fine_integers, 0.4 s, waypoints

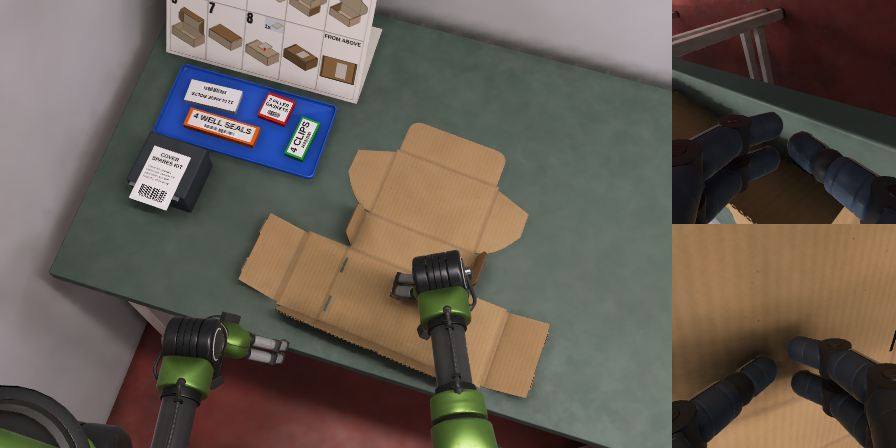R 536 -22 875, 11 45 -88, -5 89 45, 7, tips 0 -13 146, 12 11 147, -12 11 146. L 362 171 897, 22 -65 -73, 22 76 -61, 3, tips 0 11 145, 12 -9 146, -12 -9 146. Base. Camera 140 -11 2218, 34 11 -94, 30 -95 0
53562,-2193,87512,-371,29390,7072,654,0,-1277,14602,1152,1060,14693,-1151,1115,14605,36172,17118,89729,1888,26744,-9844,316,0,1093,14498,1152,-943,14640,-1151,-924,14644,0,0,0

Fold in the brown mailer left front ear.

53021,-2145,86392,-332,29526,7135,2250,0,-2923,15085,1151,1023,14648,-1151,1166,14582,44634,17682,89536,2841,26565,-11493,390,0,1132,14511,1152,-985,14655,-1152,-963,14659,15,-4,-5
